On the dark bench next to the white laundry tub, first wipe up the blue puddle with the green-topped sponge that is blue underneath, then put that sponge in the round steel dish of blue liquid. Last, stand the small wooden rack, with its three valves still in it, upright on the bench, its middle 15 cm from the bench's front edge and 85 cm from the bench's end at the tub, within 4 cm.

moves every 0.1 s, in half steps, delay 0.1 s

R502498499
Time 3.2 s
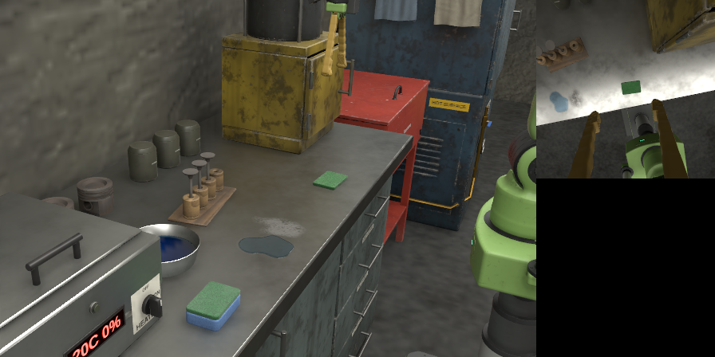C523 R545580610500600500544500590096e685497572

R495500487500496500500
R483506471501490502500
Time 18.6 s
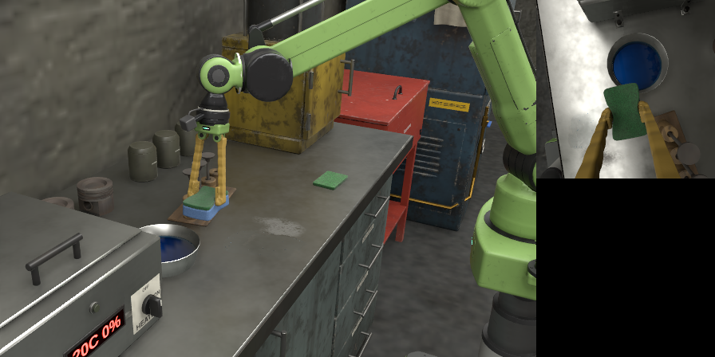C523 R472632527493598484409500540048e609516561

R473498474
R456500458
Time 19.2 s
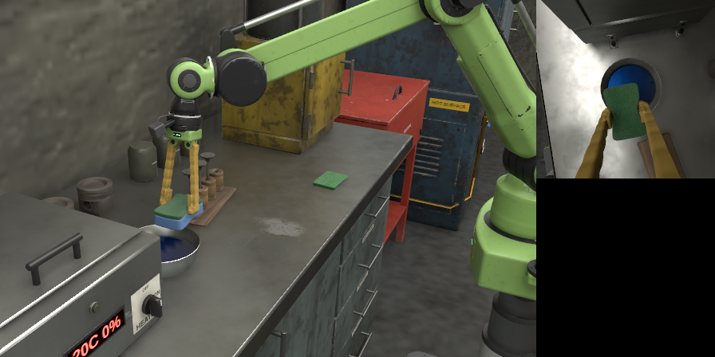C523 R460632516493599484409500540048e598524556

R463498463
R482496482
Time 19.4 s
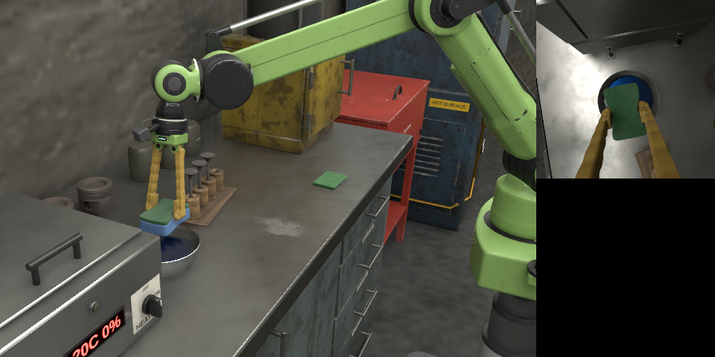C523 R452632510494599485409500540048e593529553

R495498494
hold
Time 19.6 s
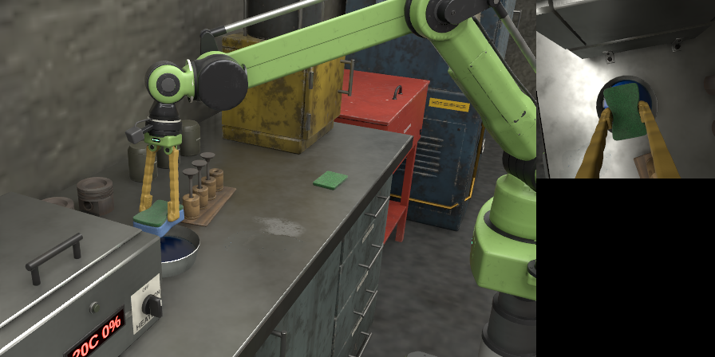C523 R451632509493599484409500540048e591532552

hold
R504518500
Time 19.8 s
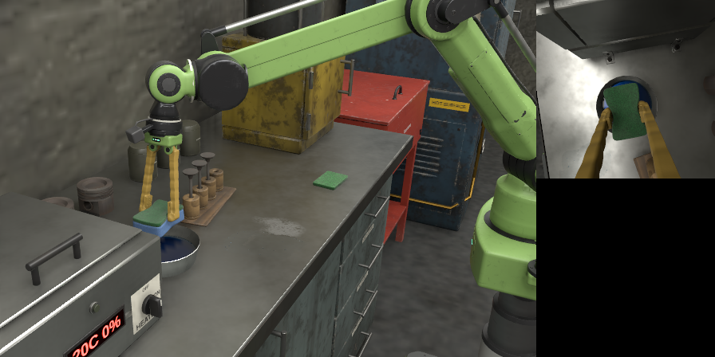C523 R451632509493598484409500540048e591532552

R504540500
R502558499
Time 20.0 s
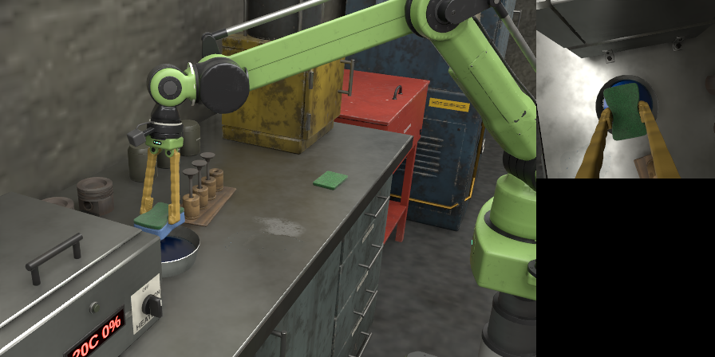C523 R451635509493598484409500540048e591532552

R503564501
R503556501
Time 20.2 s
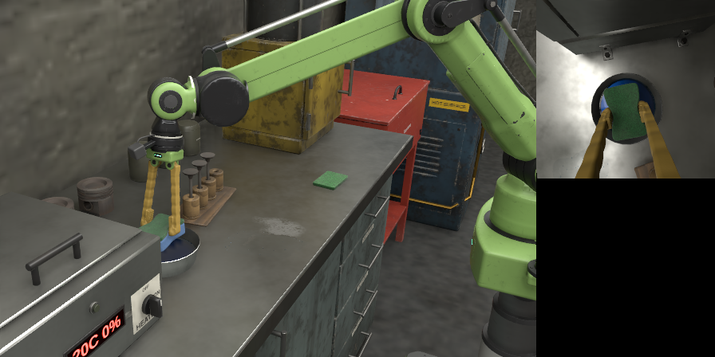C523 R451642509493598484409500540048e589533552

R502544499
R502532499
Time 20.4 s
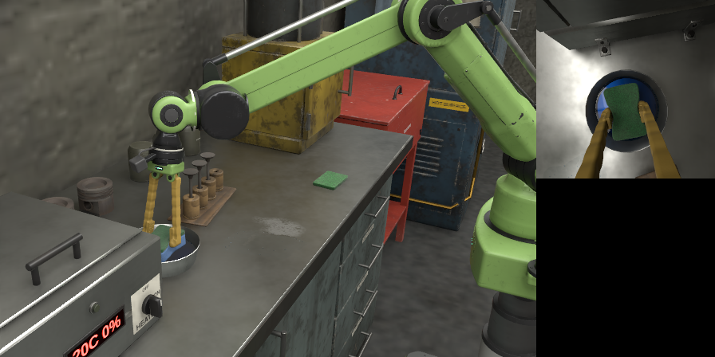C523 R451648509493598484409500540048e587535551

R502522499
hold
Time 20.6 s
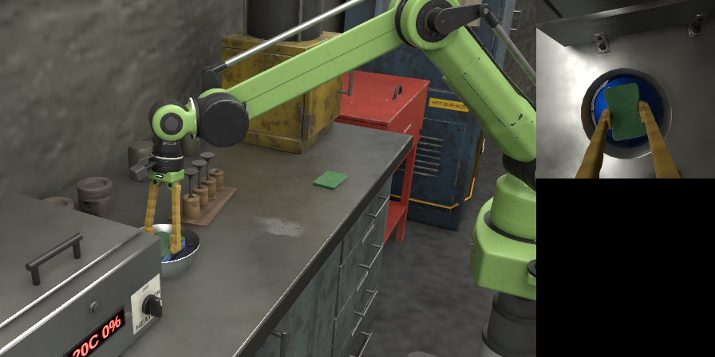C523 R451651509493598484409500540048e586536551

R502502499
hold
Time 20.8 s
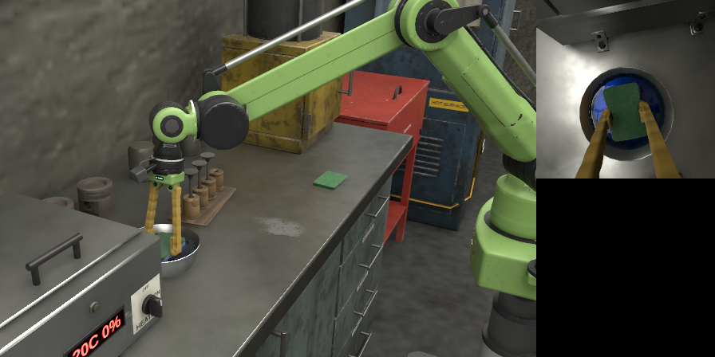C523 R451652509493598484409500540048e586537551

hold
hold
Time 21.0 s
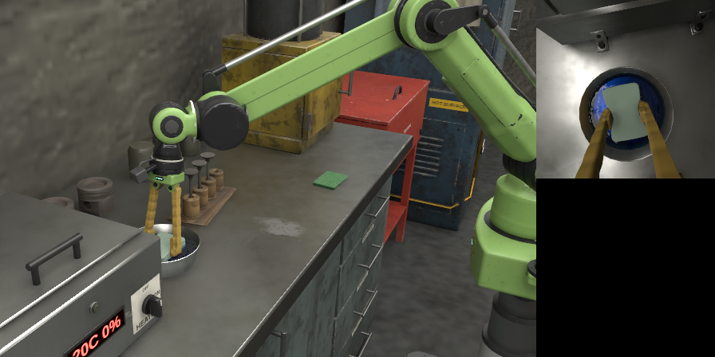C523 R451652509493598484409500540048e586537551

R502498499500500500528
hold
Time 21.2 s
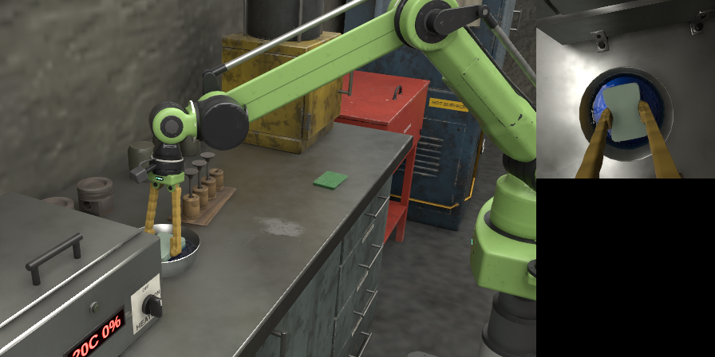C523 R451652509493598484409500540048e586537551

hold
hold
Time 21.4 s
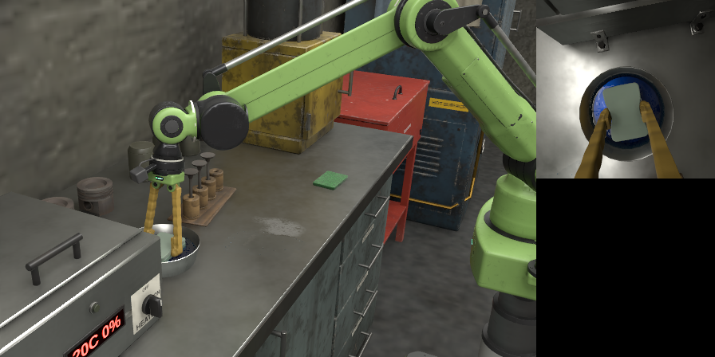C523 R451652509493598484409500540056e586537551

hold
hold
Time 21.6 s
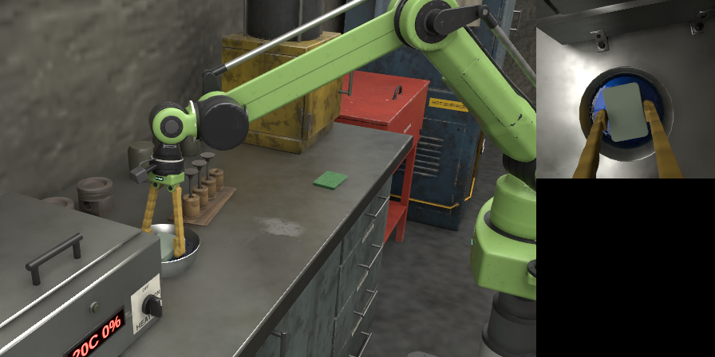C523 R451652509493598484409500540067e586537551

hold
hold
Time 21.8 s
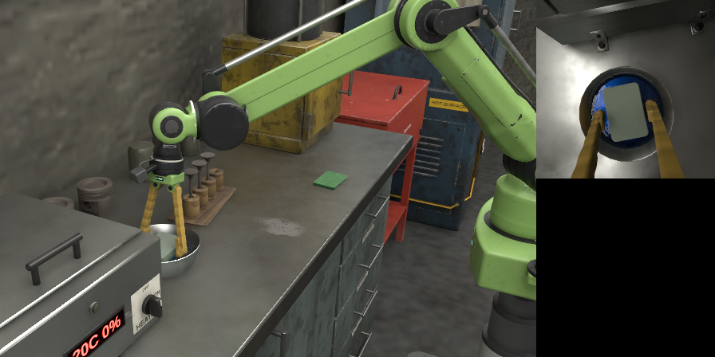C523 R451652509493598484409500540076e586537551

R502492499
R504476503
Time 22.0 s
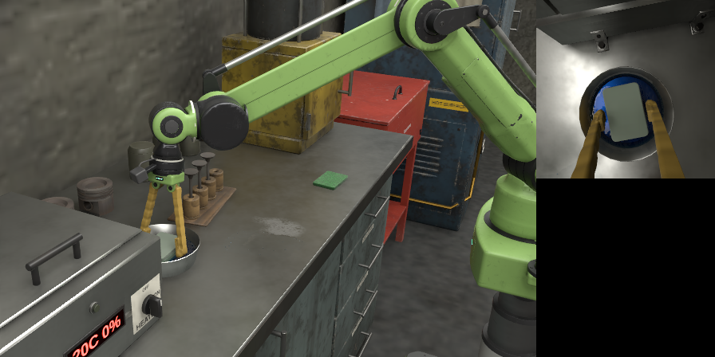C523 R451652509493598484409500540076e586537551

R505454506
R507428510502498499500
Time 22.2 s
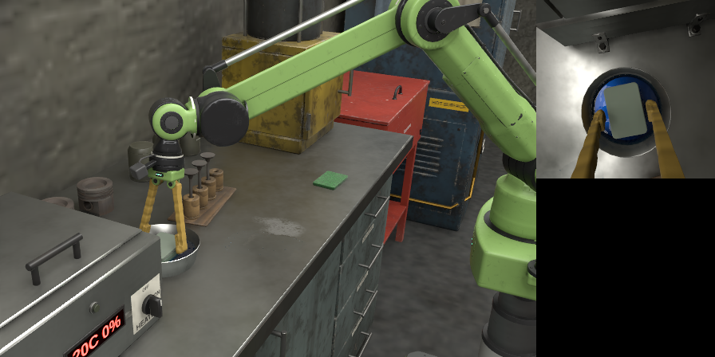C523 R451649510493598484409500540076e586536551

R506412512
R506406520504496498500
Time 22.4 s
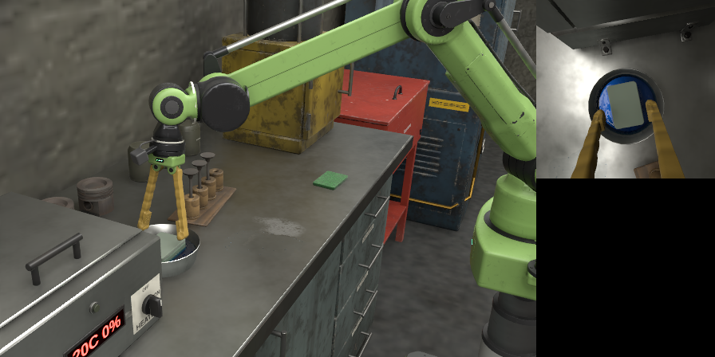C523 R452641511494599485408500540076e589534552

R509408529506496499500
R511416546508494498500
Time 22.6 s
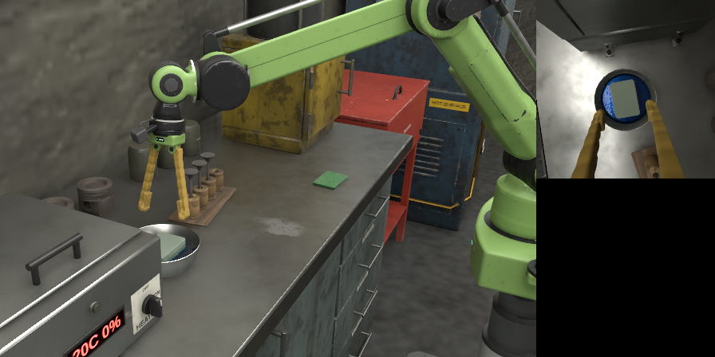C523 R452633513494599485408500539076e591531553

R516428566506494499500
R519450580505494497500
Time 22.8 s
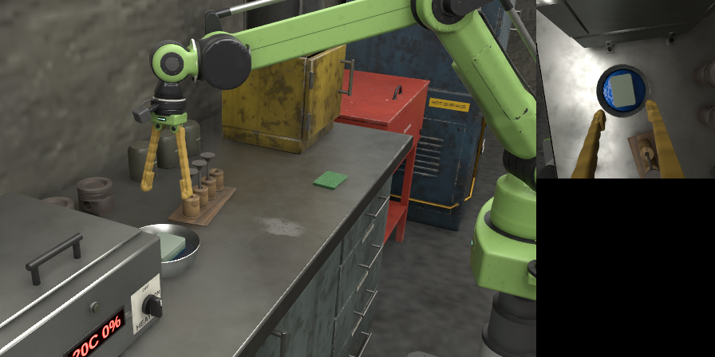C523 R454622519496599489407500536076e594528555

R522468590507496496500
R520486595508496498500
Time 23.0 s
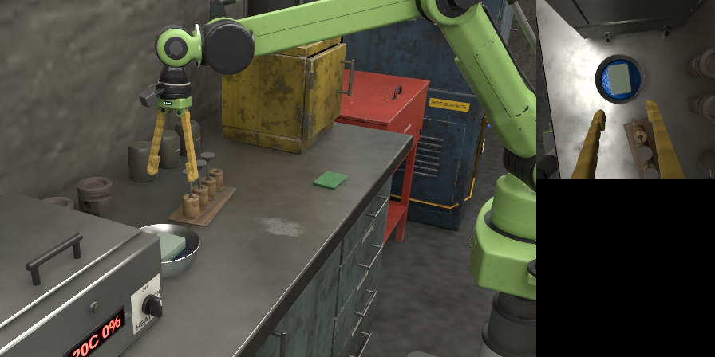C523 R456617528497599490406500534076e597525558

R521498597508494498500
R523502596508494498500
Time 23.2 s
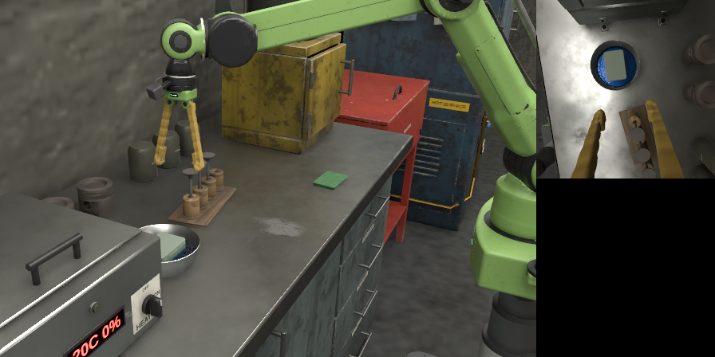C523 R458617539497600493405500533076e599523562

R520506595508494498500
R522506594508494498500
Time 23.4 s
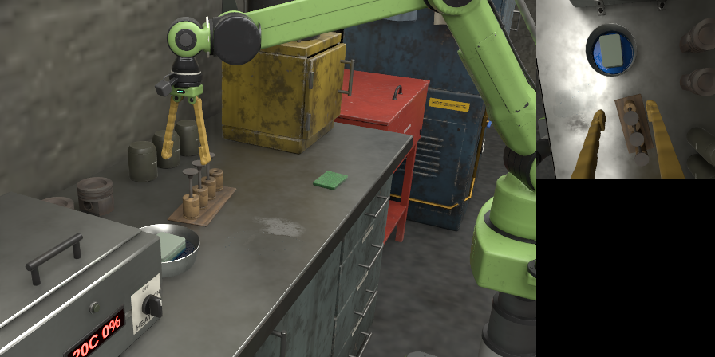C523 R460617550498600495405500530076e601521565

R520504586507496496500
R516502570505496497500
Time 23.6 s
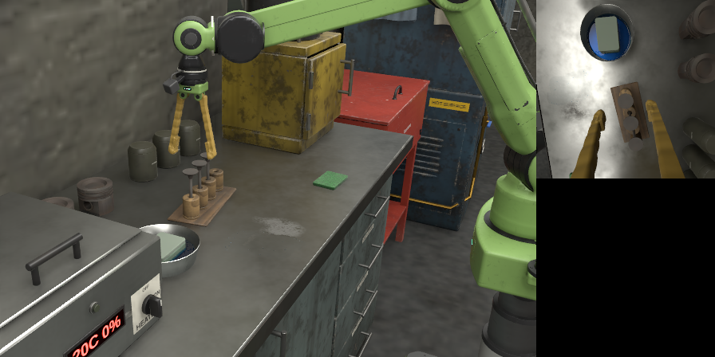C523 R462618560499600497404500528076e603519568

R512502550504496500500
R508500523
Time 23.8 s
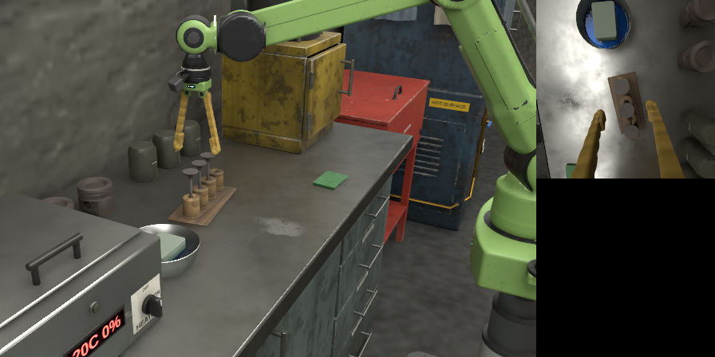C523 R464619567500600499404500527076e604519571

R503498505
hold
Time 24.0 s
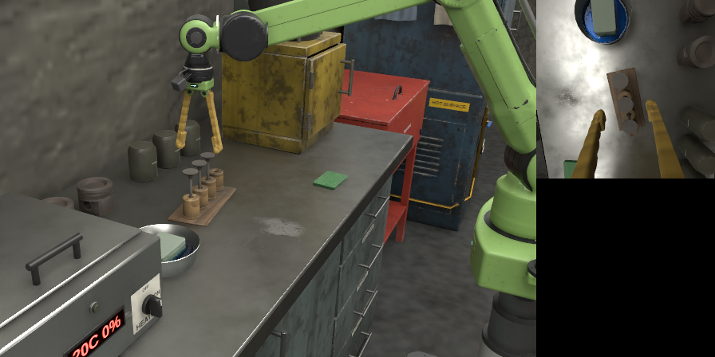C523 R464619569500600499404500527076e605518572

hold
hold
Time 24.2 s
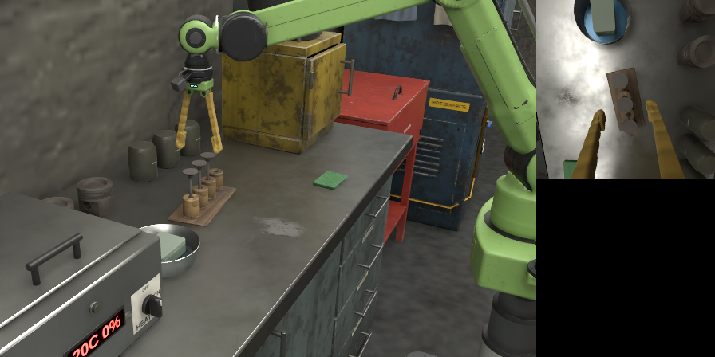C523 R464619569500600500404500527076e605518572

hold
hold
